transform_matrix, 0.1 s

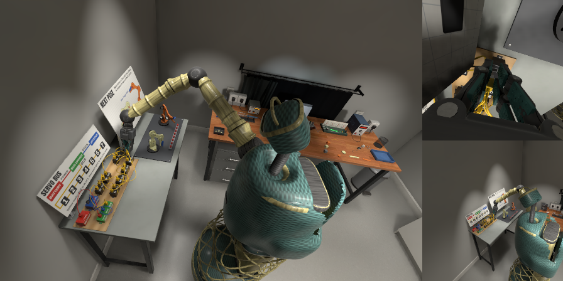R 802 -392 90, 2 28 -96, -100 8 0, 13. Base. Camera 400 503 1140, -10 -71 -70, -99 -1 15
matrix: -0.077 -0.997 0.018 0.802 -0.957 0.079 0.278 -0.392 -0.278 0.004 -0.960 0.090; gripper: 0.013
base: 0.000 0.000 0.000

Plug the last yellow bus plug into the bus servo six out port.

matrix: -0.073 -0.997 0.017 0.802 -0.958 0.075 0.278 -0.392 -0.278 0.004 -0.961 0.090; gripper: 0.000
